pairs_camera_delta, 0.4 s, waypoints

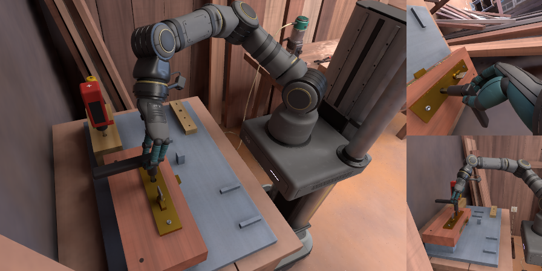R -109 44 503, -39 76 52, 41 65 -64, 16, tips 13 25 104, 17 54 105, 4 54 105. Base. Camera 1420, 7 -72 -69

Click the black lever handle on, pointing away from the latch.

position x=+0 y=+7 z=+6 rotation rx=-0.8 ry=-1.4 rz=+0.6 grip=-15 thumb thumb_x=+2 thumb_y=+21 thumb_z=-9 index index_x=-1 index_y=-14 index_z=-5 middle middle_x=+0 middle_y=-8 middle_z=-3 | base forward=+0 left=+0 turn_left=+0.0
